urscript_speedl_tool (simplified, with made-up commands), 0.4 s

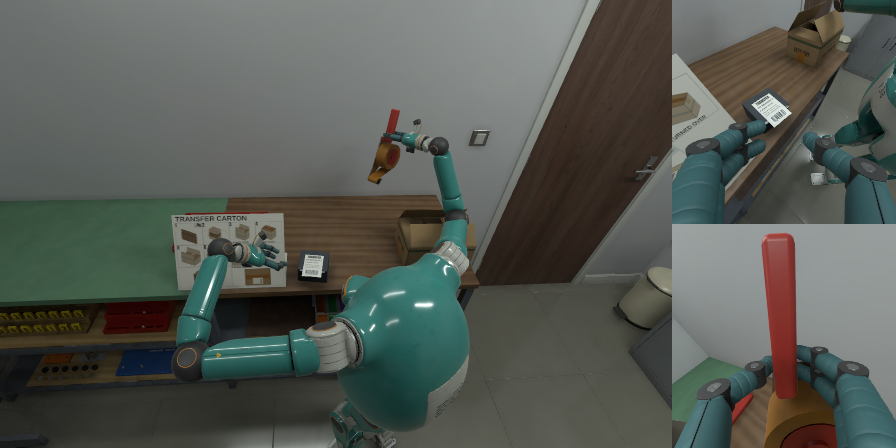R 245 666 1331, -69 19 70, 72 35 61, 16, tips 0 -16 145, 12 17 146, -12 17 146. L -161 873 814, 59 64 49, 64 0 -77, 40, tips 0 29 145, 12 -28 147, -12 -28 146. Base. Camera 1135, 3 66 75, 100 -4 0

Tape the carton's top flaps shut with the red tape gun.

right: speedl(in_tool([0.049, -0.022, -0.012, -0.02, 0.12, 0.00]), a=5)
right: rq_move(253)
right: set_thumb([0.000, 0.000, 0.000])
right: set_index([0.000, 0.000, 0.000])
right: set_middle([0.000, 0.000, 0.000])
left: speedl(in_tool([0.047, -0.059, 0.024, 0.00, 0.00, 0.00]), a=5)
left: rq_move(174)
left: set_thumb([0.000, 0.000, 0.000])
left: set_index([0.000, 0.000, 0.000])
left: set_middle([0.000, 0.000, 0.000])
set_base([0.000, 0.000, 0.000])
